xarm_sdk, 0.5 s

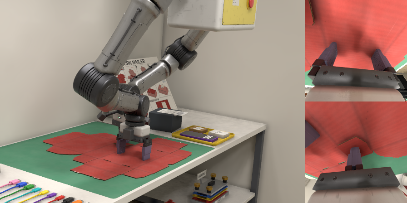R 327 -13 23, 0 0 -100, 96 -29 0, 0. L 223 80 15, 0 0 -100, -100 2 0, 94. Camera -702 1506 546, 51 -84 -20, -85 -53 7
right.set_servo_cartesian([326.9, -13.2, 23.3, -180.0, -0.1, 73.1])
right.set_gripper_position(0)
left.set_servo_cartesian([222.8, 80.1, 14.7, 180.0, -0.1, -91.1])
left.set_gripper_position(848)

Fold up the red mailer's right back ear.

right.set_servo_cartesian([303.6, -41.5, 83.2, -180.0, -0.1, 73.1])
left.set_servo_cartesian([221.3, 81.7, 2.8, 179.8, 0.0, -91.4])
left.set_gripper_position(850)
